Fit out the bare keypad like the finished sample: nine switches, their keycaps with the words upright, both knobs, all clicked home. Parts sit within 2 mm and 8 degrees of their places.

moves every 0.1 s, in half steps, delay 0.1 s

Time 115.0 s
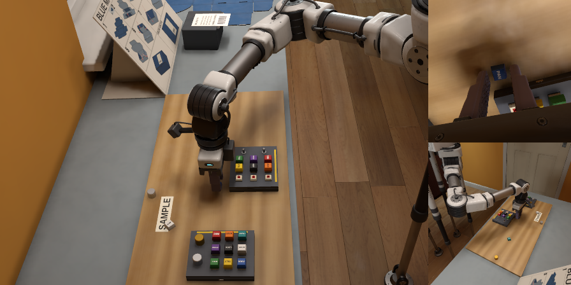C542 R483716450500600500514500599027e534656525

hold
R500500500500500500473
hold
hold
hold
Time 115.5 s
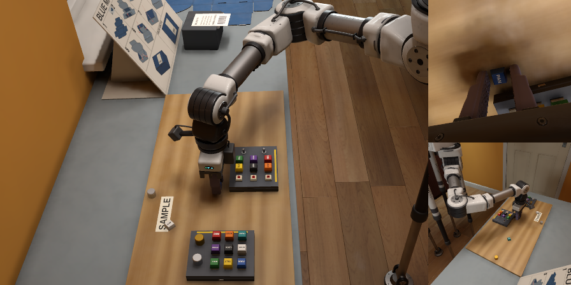C542 R483717450500600500514500599027e534657525

hold
hold
R500498500
R500478500
R500458500500494500500
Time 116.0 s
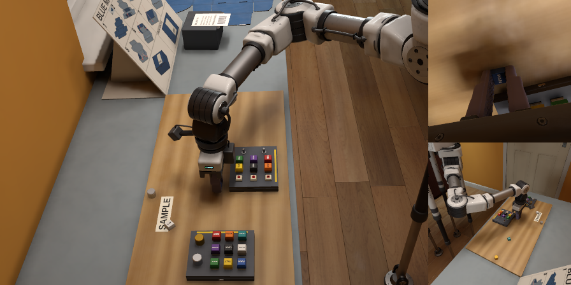C542 R483717450500600500514500599017e534657525

R504454500500468500500
R509466500500436500500
R517476501500410500500
R525480503500396500500e512486512
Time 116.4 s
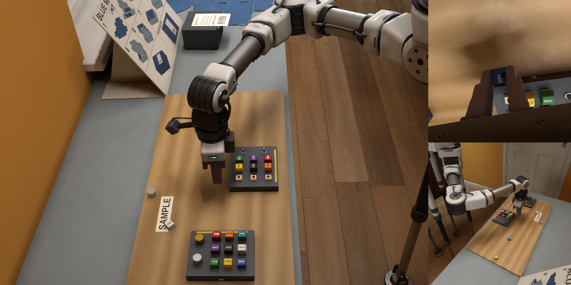C542 R483710450500600500493500600017e534652526

R531486504500390500500
R534492503500388500500
R534496503500388500500
R534500503500392500500
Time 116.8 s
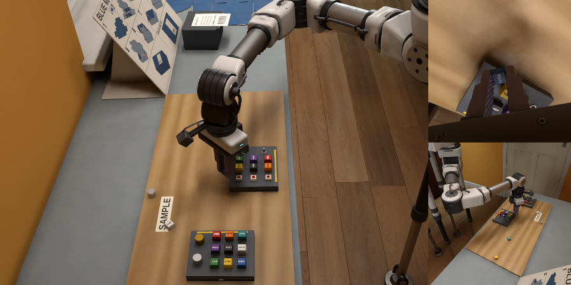C542 R489707451500600500427500569017e537649528

R528504502500410500500
R519506502500434500500e507502503
R508504502500464500500
hold
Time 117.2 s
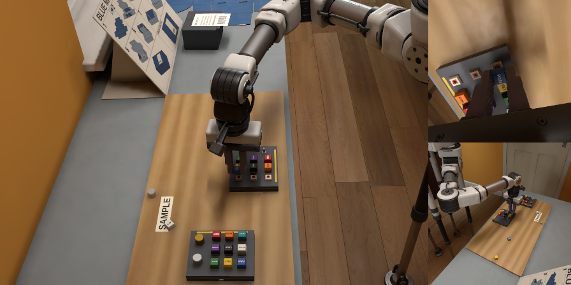C542 R495707451500600500401500513017e539647531

hold
hold
R501508498500500500500
R500514496500498500500
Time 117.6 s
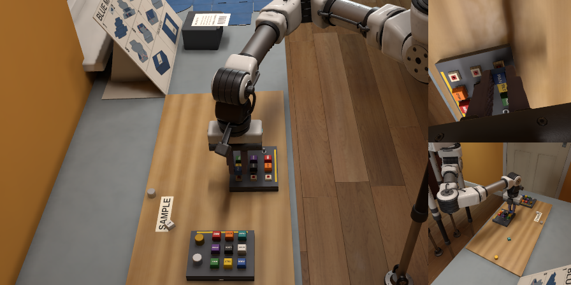C542 R495707451500600500400500507017e540647531

R500518496
R500518500
R500520500
R500518500
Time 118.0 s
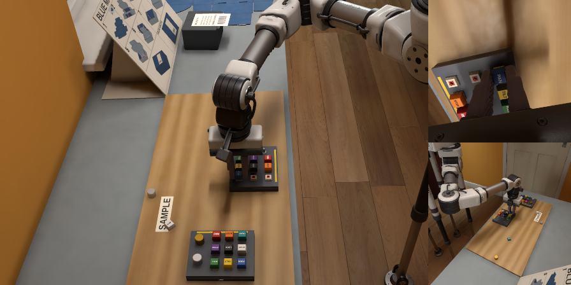C542 R495711451500600500400500506017e539649530

R500514500
R500512500
R500504500
R500496500
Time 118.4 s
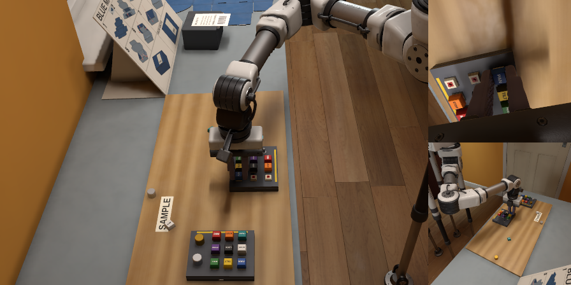C542 R495711451500600500400500506017e540649531

R500494500
hold
hold
R500498500500500500510
R500500500500500500506
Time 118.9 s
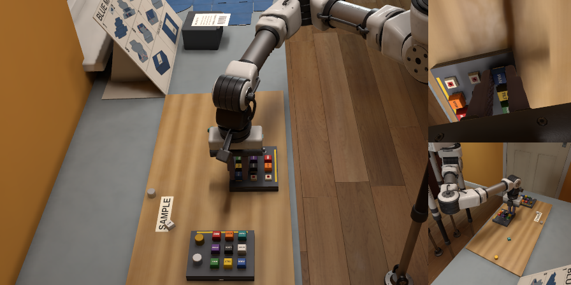C542 R495711451500600500400500506017e540649531

R500500500
hold
hold
R500498500
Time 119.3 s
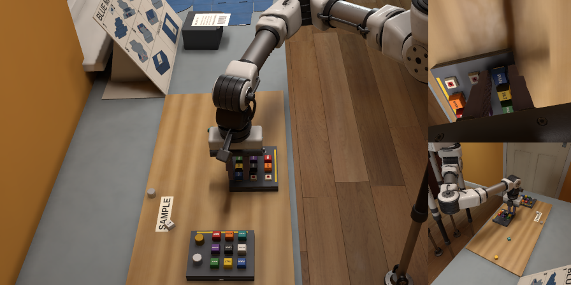C542 R495711451500600500400500506023e540649531

R500486500
R495472496500504500504
R474472481500516500500
R447480462500532500500
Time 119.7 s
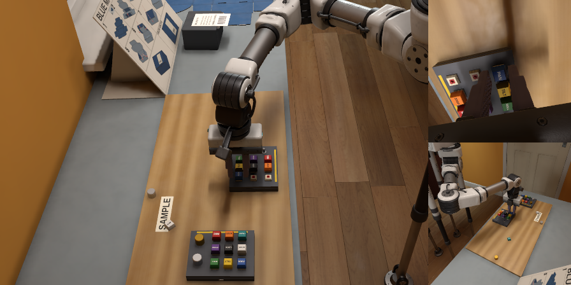C542 R495708451500600500400500507023e539648530

R422490445500546500500
R410496437500552500500
R406504433500554500500
R404510432500556500500e431512412
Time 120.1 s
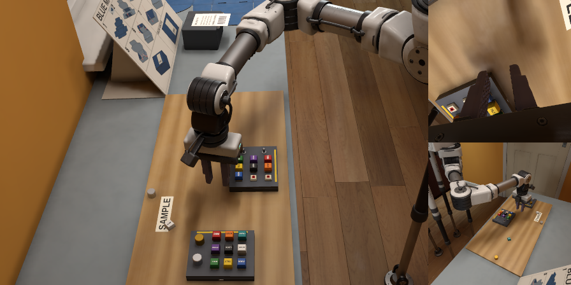C542 R481706441500600500406500534027e527646520

R404518432500556500500e438514411
R410524437500554500500e448520413
R429532453501546503500e464518432
R455536470501534503500
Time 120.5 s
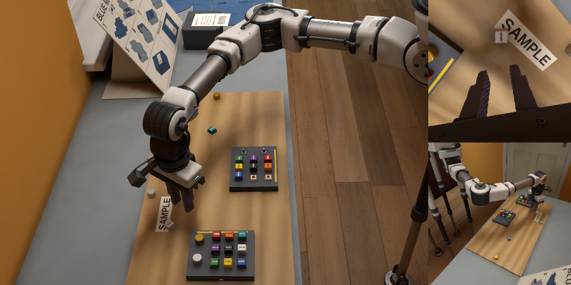C542 R463709428501600500425501566027e515649502

R477528487501518503500
hold
R498500499
hold
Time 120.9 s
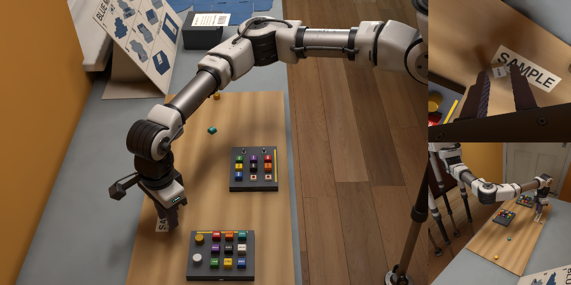C542 R457714424500600500437500577027e512651496

hold
R500512500
R500524500
R500524500
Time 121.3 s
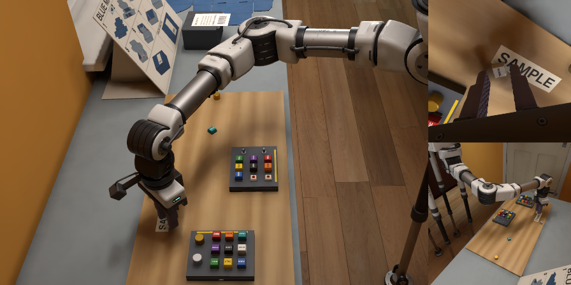C542 R457714423500600500436500577027e512652496

R500514500
hold
R500502500500500500473
hold
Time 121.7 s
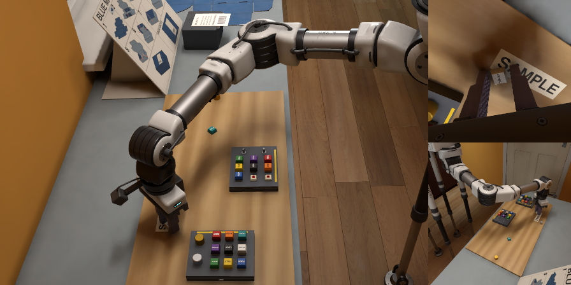C542 R457717424500600500436500577027e512653496

hold
hold
hold
hold
R500500500
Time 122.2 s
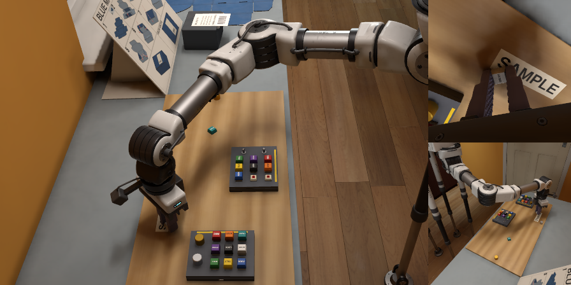C542 R457717423500600500436500577017e512653495

R500490500
R505476503500498500500
R526460515500484500500
R552452531500468500500
R581456548498456499500
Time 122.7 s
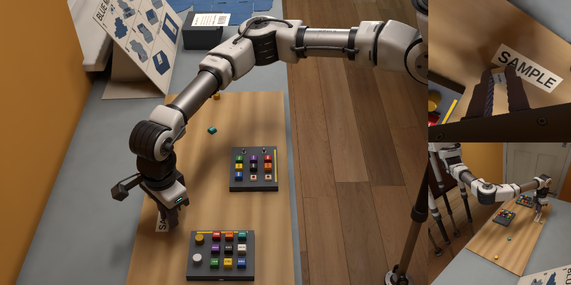C542 R459713424500600500434500575017e512651498

R603468558498448499500
R615480566501444498500
R616488569501444498500
R617496567501444498500e580502587
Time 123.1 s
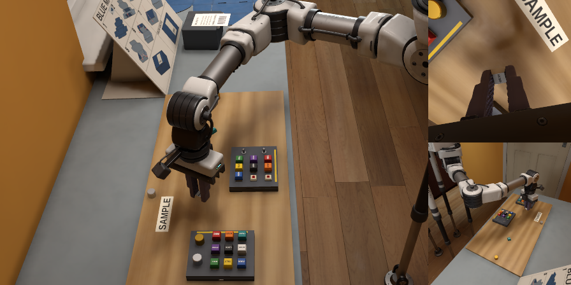C542 R477706435499600500413499548017e523647515

R613502565501446498500
R594508554501454498500
R568510539501466498500
R537508520501482498500
